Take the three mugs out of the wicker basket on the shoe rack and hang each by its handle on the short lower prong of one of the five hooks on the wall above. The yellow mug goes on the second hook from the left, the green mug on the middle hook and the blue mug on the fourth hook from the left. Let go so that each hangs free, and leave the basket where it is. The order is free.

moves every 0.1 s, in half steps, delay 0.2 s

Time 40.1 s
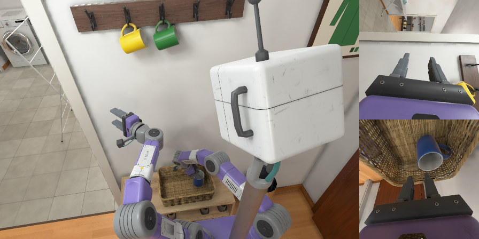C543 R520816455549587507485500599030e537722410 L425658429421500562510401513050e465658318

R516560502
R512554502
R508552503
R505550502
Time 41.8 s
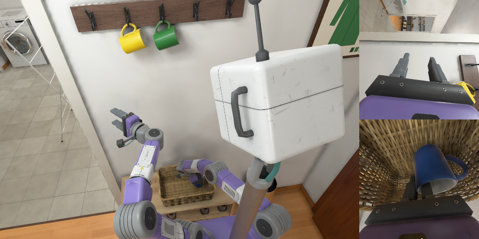C543 R525837457549587507487499599015e537740410 L425658429421500562510401513050e465658318

R500500496 L500498500
R500492496e503496501 L500488500e500488500
R500478496e503484501 L500476500e500474500
R500462500e500466500 L500462500e500462500
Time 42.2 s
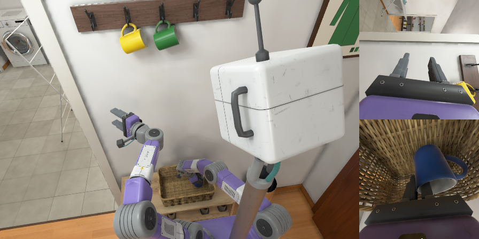C543 R525837457549587508487499599015e537740410 L425658429421500562510401513050e465658318

R500450500502500499500e498450501 L500454500e500458500
R498442501e499442503 L500448500e500458500
R498448501e501448502 L500452500e500460500
R500456500e500454500 L500458500e500460500
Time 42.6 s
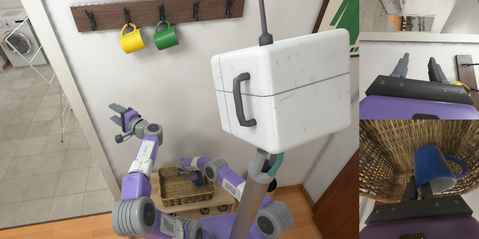C543 R525830456550586506486501599015e537733410 L425650429421500562510401513050e465651318

R500458500e500458500 L500458500e500460500
R499460503e499460498 L499462498e500460500
R501460502e500458500 L501460497e500460500
R500460500e500460500 L502462499e500460500
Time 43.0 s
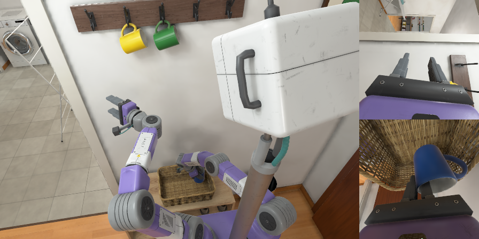C543 R525820456550586506486501599015e537723410 L425641429421500562510401513050e465642318

R500458500e500458500 L500460500e500460500
R500460500e499458498 L500462500e500460500
R498458501e500456500 L500460500e500460500
R498460501e500460500 L500462500e500460500
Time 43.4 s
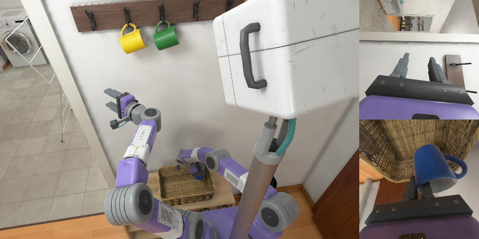C543 R525812456550586506486501599015e537715410 L425632429421500562510401513050e465633318

R500460500e500460500 L500460500e500460500
R500460500e500458500 L500460500e500460500
R500462500e499462498 L499464498e500460500
R500472500e498474496 L499474498e499460498
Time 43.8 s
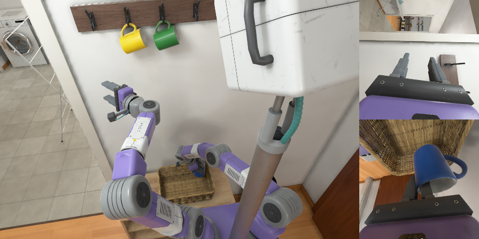C543 R525803456550586506486501599015e537707410 L425624429421500562510401513050e465625318

R500486500 L499488498
hold
hold
hold
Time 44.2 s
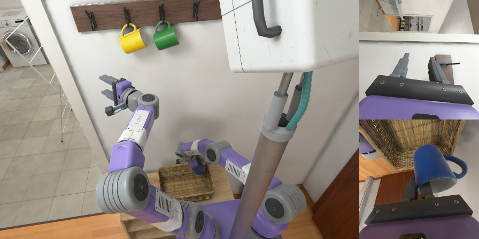C543 R525798456550586506487500599015e537701410 L425618429421500562510401513050e464617318

hold
R498482501503498503500
R499464503506496508500
R498444505507494512500
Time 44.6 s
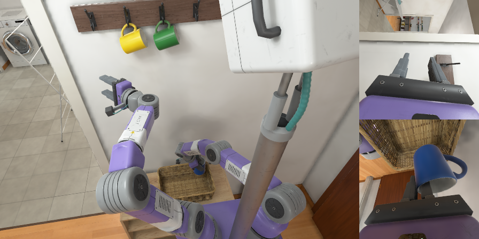C543 R525798456550586506486501599015e537701410 L425618429421500562510401513050e464618318

R499430503508494514500
R497410503512492517500
R497396503513490520500
R498388505514490522500e546372486
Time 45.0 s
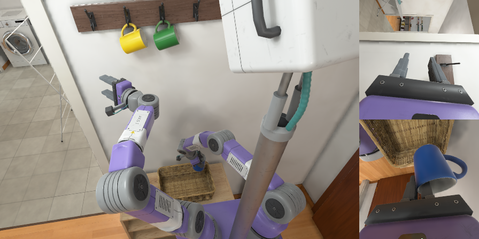C543 R525788457543590513483494598015e539683412 L425618429421500562510401513050e464618318

R500386504514490522500
R500386504512490523500
R498386505512490523500
R496384506514488522500
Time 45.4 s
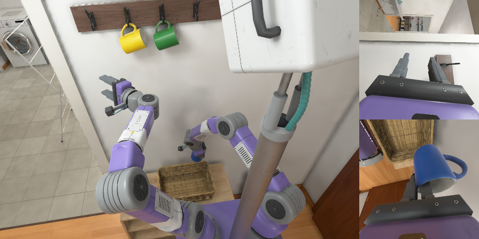C543 R524765458526593525477481595015e548656409 L425618429421500562510401513050e464618318

R496384506514488522500
R498384505514490522500
R500386504514490522500e575438457
R498384505514490522500
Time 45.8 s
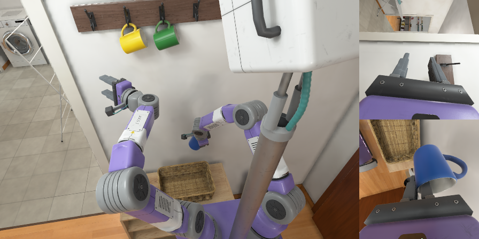C543 R524740459507593535473468591015e561636400 L425618429421500562510401513050e464618318

R499384507515490524500
R496384506515488524500
R497384503515488524500
R497382503514488522500
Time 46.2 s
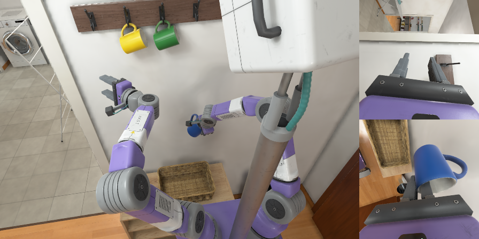C543 R524716460489589544473454585015e577624391 L425618429421500562510401513050e464618318

R498382505515490524500
R498382505515490524500
R497382503515488524500
R497380503515488524500
